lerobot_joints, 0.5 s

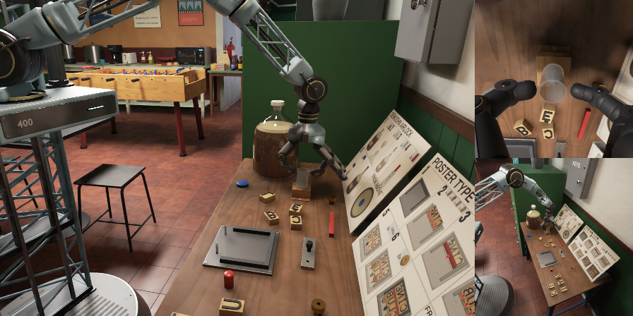R joints -36 61 1 74 -1 45 23, 706 487 82, -1 -1 -100, 97 25 -1, 45, tips 0 -35 157, 30 125 157, 0 33 160, -30 125 157. Torso joints 578. Camera 983 -486 505, -44 82 -35, 88 47 0
{"j1.pos": -36.3, "j2.pos": 61.3, "j3.pos": 1.2, "j4.pos": 74.4, "j5.pos": -1.4, "j6.pos": 44.9, "j7.pos": 23.2, "grip.pos": 30, "thumb_x.pos": 0.0, "thumb_y.pos": -35.4, "thumb_z.pos": 157.5, "index_x.pos": 30.3, "index_y.pos": 124.8, "index_z.pos": 156.6, "middle_x.pos": 0.0, "middle_y.pos": 33.0, "middle_z.pos": 160.3, "ring_x.pos": -30.3, "ring_y.pos": 125.0, "ring_z.pos": 156.6, "t1.pos": 577.6}

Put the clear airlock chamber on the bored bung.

{"j1.pos": -36.3, "j2.pos": 61.3, "j3.pos": 1.2, "j4.pos": 74.4, "j5.pos": -1.4, "j6.pos": 44.8, "j7.pos": 23.2, "grip.pos": 18, "thumb_x.pos": 0.0, "thumb_y.pos": -25.0, "thumb_z.pos": 157.9, "index_x.pos": 30.3, "index_y.pos": 124.6, "index_z.pos": 157.1, "middle_x.pos": 0.0, "middle_y.pos": 24.2, "middle_z.pos": 160.3, "ring_x.pos": -30.3, "ring_y.pos": 125.1, "ring_z.pos": 156.3, "t1.pos": 577.6}
